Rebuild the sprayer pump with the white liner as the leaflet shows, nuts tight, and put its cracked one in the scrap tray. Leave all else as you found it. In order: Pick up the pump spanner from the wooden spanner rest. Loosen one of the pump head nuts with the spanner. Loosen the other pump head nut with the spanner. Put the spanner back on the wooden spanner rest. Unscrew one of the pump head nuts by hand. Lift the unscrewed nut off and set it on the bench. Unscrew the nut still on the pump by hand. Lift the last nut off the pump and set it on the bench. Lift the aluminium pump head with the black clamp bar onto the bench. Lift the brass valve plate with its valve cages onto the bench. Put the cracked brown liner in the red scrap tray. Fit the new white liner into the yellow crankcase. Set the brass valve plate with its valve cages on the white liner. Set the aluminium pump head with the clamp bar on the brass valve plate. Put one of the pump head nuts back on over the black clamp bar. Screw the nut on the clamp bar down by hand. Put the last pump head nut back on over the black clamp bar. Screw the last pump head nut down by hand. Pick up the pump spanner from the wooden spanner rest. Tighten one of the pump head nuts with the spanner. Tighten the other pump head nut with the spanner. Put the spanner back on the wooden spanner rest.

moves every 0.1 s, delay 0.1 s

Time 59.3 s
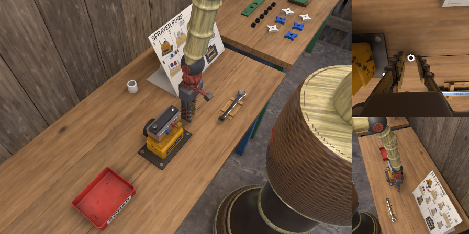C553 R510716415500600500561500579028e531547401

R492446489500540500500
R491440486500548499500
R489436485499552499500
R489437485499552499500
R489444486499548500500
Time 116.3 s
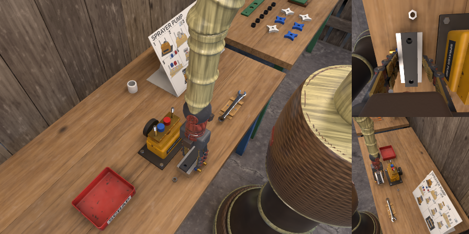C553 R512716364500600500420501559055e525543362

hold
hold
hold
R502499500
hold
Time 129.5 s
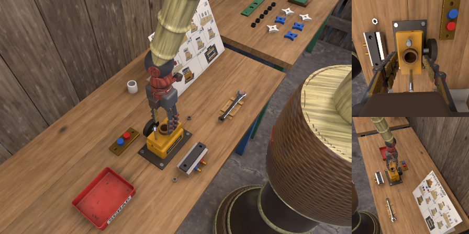C553 R485690384501600499420501559060e527525372

hold
hold
R501505500
R502512500
R502516500
R502514501
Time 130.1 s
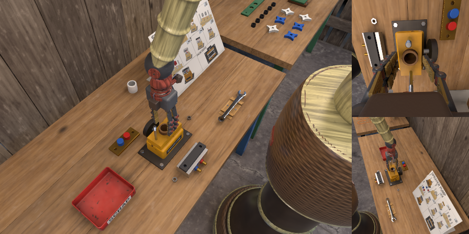C553 R485692384501600499420501559060e526527372

hold
R502502500
R501498500
R502498500500500500460
R501498501500500500460
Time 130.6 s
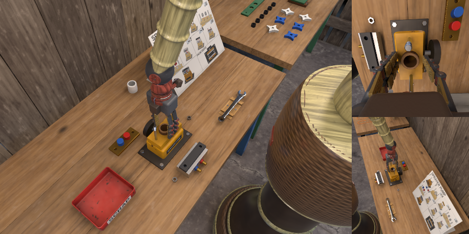C553 R486696384501600499420501559060e524530373

R501499501500500500460
hold
R501498500500500501460
R501498500500500501460
R502498500500500500460
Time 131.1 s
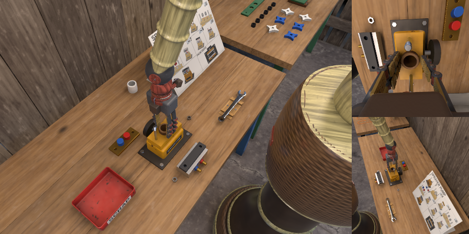C553 R485696384500600499420501559043e525530373

R502499501500500500490
R501498501500500500490
R501498500500500500490
hold
hold
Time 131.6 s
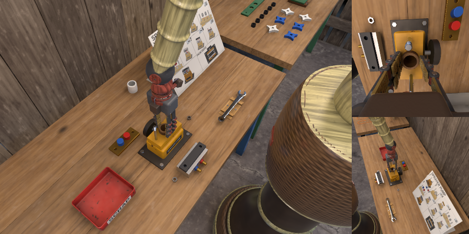C553 R486696384501600500420501559042e525530373

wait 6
R502498501
hold
hold
hold
R501488500
R501477500
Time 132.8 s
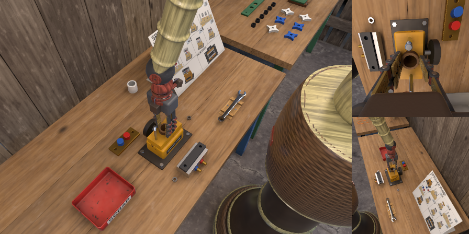C553 R486696384500600500420501559042e525530373

R501467500
R502463500
R500454499
R497447498
R495448496
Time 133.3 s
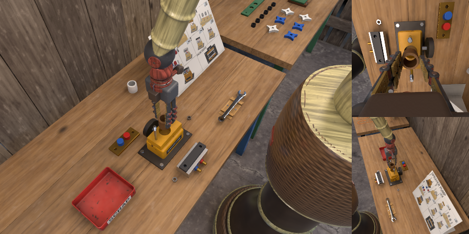C553 R486678383500600500420500559042e531518370

R493458493
R486475483
R475488473
R465500461
R457507453
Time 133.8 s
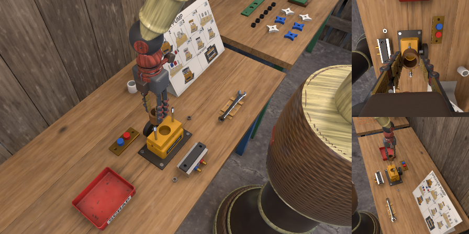C553 R478664375501600500420501559042e536507364

R457518451
R460529454499500501500
R463536457
R464538458
R463537457
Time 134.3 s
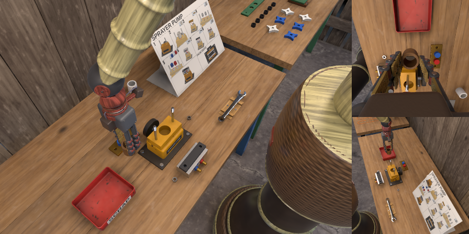C553 R455679350502600500420502559042e519526348

R463537457
R464536458
R467534462
R474526470
R483517480
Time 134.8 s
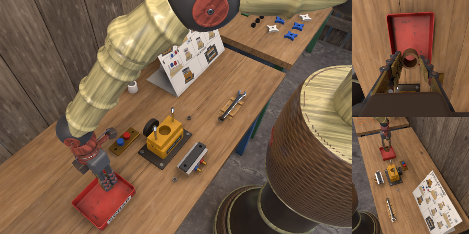C553 R438696331502600500420501559042e509546338

R492506491
R499501499
R501498502
hold
hold
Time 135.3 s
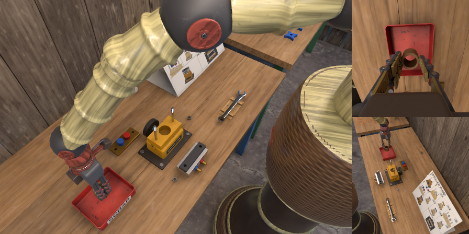C553 R435699327501600499420501559042e507552335

hold
R501507501
R501516501
R502524501
R501524501
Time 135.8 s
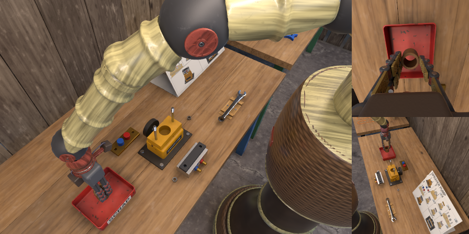C553 R435704327501600500420501559042e506556335

R502519500
R502512500
R501507500
R502506501
R502504501
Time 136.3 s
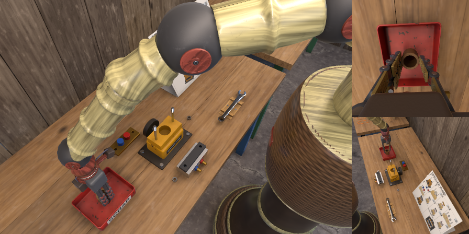C553 R435712327501600499420501559042e505564335

hold
hold
R501500501500500500518
hold
hold
hold
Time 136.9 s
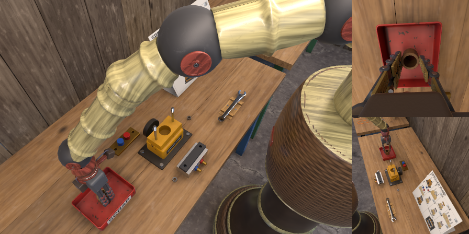C553 R435713327501600500420501559045e505566335

hold
hold
hold
hold
hold
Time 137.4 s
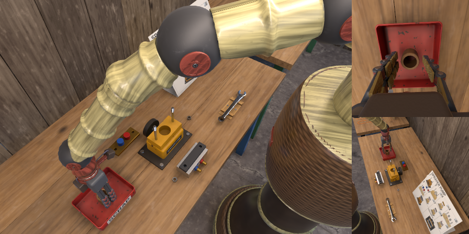C553 R435713327501600500420501559060e505565335

R502488502
R502478507500499501503
R502473520500498501500
R505479536500497500500
R506485553500495499500
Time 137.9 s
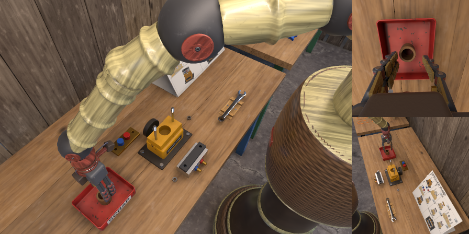C553 R435706332500600500419500558060e506559337

R506488564500493499500
R507489568500493500500
R508488568500493500500
R508487568500493500500
R507487568501493500500
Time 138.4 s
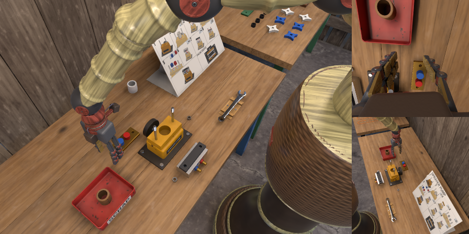C553 R438701364500600499412501548063e507553355

R508489568501493500500
R507489568501493500500
R507488569500493500500
R507488569500493500500
R507488569501493500500
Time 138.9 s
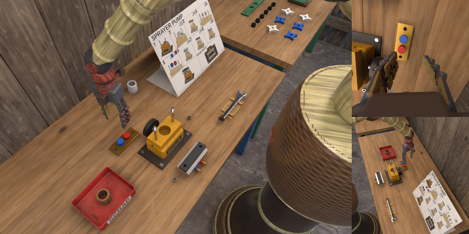C553 R440696398501600498407501537063e511551375

R508489568501493500500
R507488568501493501500
R507488568501493501500
R507488566501493500500
R507490564501494500500
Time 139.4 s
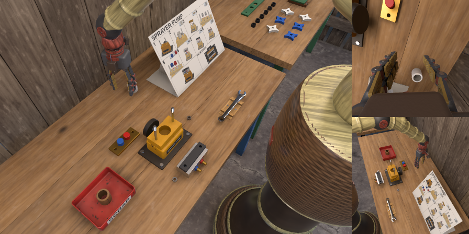C553 R443691432500600499403500525063e516555393

R506499554501494500500
R506510541501494500500
R504528527501495500500
R503540518501495500500
R502540510501496500500
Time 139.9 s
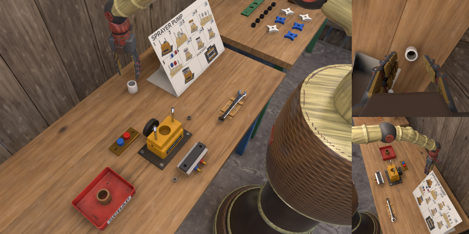C553 R445699456501600499401501514063e520574407

R502529507501497501500
R502513503
hold
hold
R501497497
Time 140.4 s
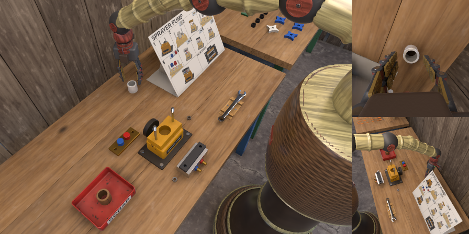C553 R445708458501600499401501512063e520583408

hold
R500502497
R499509496
R499514495
R500514496
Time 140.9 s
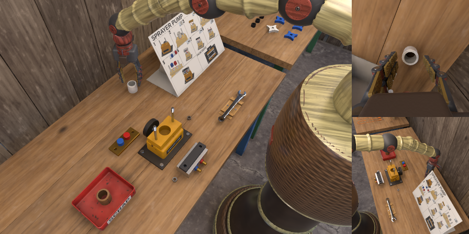C553 R444710458501600499401501512063e520585408

R501508498
hold
R503499498
hold
R502498498500500500460
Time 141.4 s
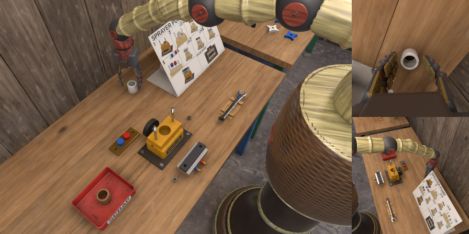C553 R444714457500600499401501512063e520591407

R502497498500500500460
R502497498500500500460
hold
hold
R502497498500500500460
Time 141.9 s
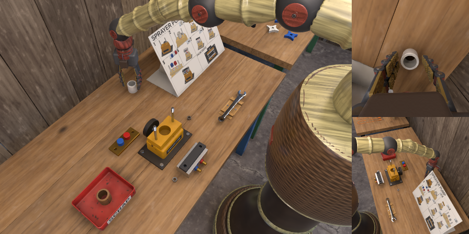C553 R444714457501600499401501512053e520591407

R502497498500500500460
R502498498500500500490
R502498498500500501490
R502498498501500501490
hold
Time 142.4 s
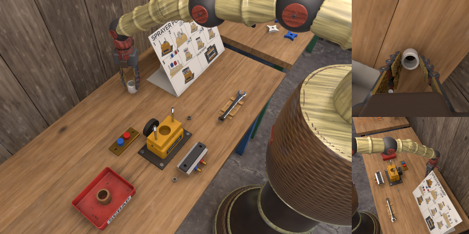C553 R444714457500600499401500512042e520591407

hold
hold
hold
R502487498500500500500
R502475498
R501463498
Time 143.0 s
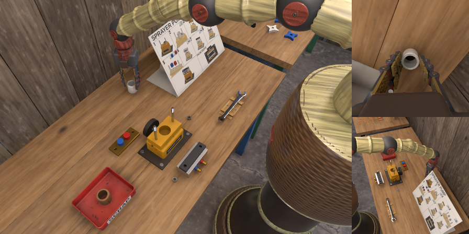C553 R444714457500600499401500512042e520589407

R503459495500502500500
R506452490500505499500
R509445484499508499500
R515450472499509499500
R523461459499510499500
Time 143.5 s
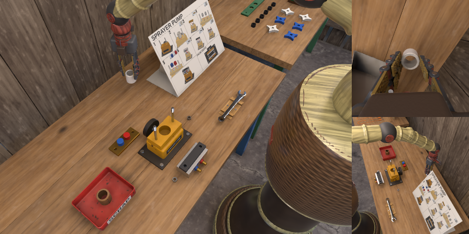C553 R446693454500600500402500518042e520564406

R529471447500510499500
R531472441500510499500
R533473438499511499500
R533474438499511499500
R533475439499511499500
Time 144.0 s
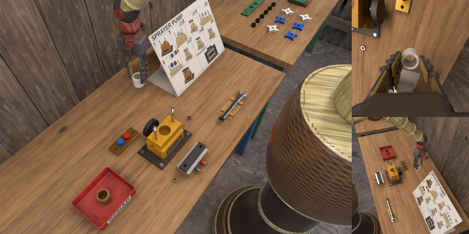C553 R460677430500600500406499535041e526533393

R533475439499510499500
R533475439499511499500
R533477439499511499500
R532485442499510499500
R529495448499508499500
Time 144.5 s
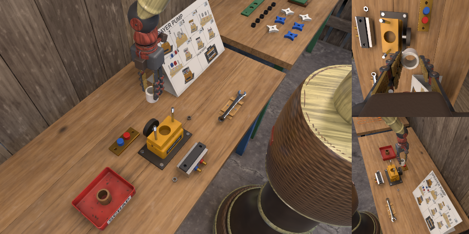C553 R476666400500600500414499552041e535512376

R520512464499506499500
R511528480499504499500
R505543493
R502549498
R502541500499500501500
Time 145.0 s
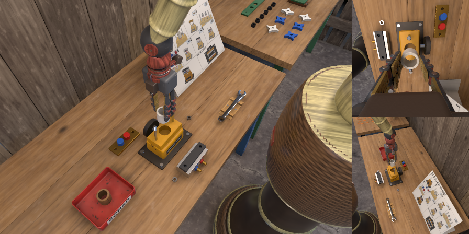C553 R485674384501600500420501559041e534513369

R502526499
R502510500
hold
hold
hold
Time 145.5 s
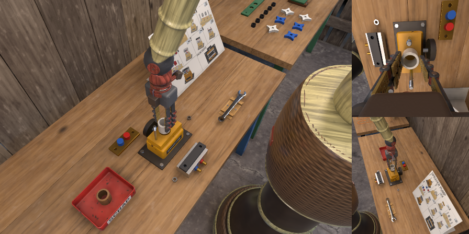C553 R485687383501600499420501559041e529523371

hold
hold
R502501501
R503504502
R503505502
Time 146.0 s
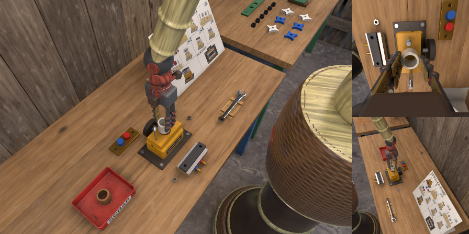C553 R485687384501600499420501559041e528523371

R501504502
R501504501
R501505500
R502503500
hold
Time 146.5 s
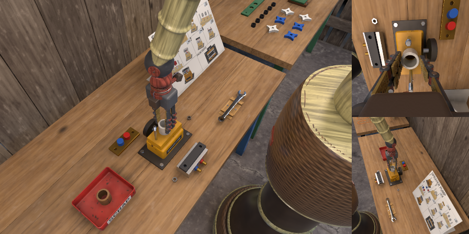C553 R485690384501600499420501559041e527526372

R501498501
hold
hold
R501506500
R501513500
R502515500
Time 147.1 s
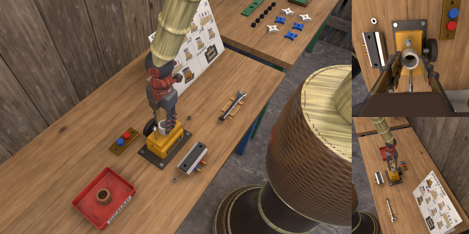C553 R485691384501600499420501559041e527527372

R501510501
R501504501
R502501500
hold
hold
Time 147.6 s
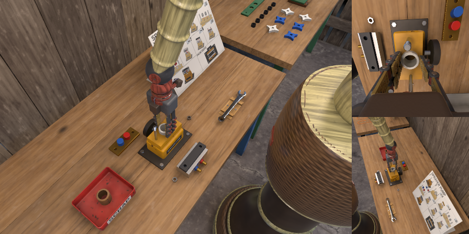C553 R485696384501600499420501559041e525531373

R502500500500500500520
hold
hold
hold
hold
hold
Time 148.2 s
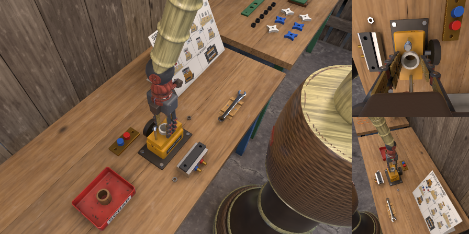C553 R486697384501600499420501559049e525531373

hold
hold
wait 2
R500487501
R499474501500500500506
R495455501
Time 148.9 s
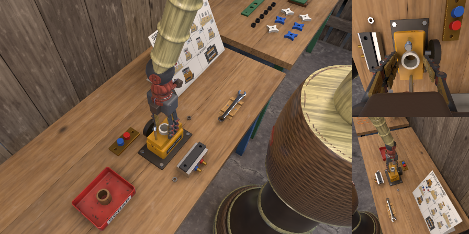C553 R486696384501600499420501559062e525530373

R491447501
R482449502
R475463503
R461481504
R451498505
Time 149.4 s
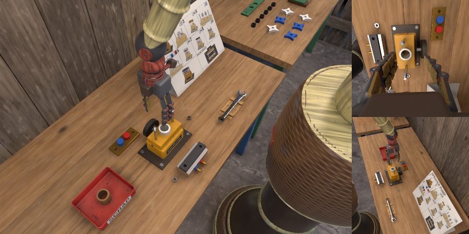C553 R479674384500600500420500559068e531516370

R450519504
R456534503
R462546503
R465551503e468561504
R471554502e471561503
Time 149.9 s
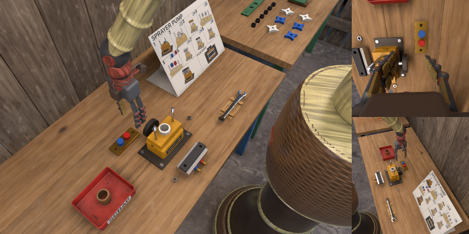C553 R455685386502600499420502559068e518533370

R478554501
R486544501
R493529501
R497512501
hold
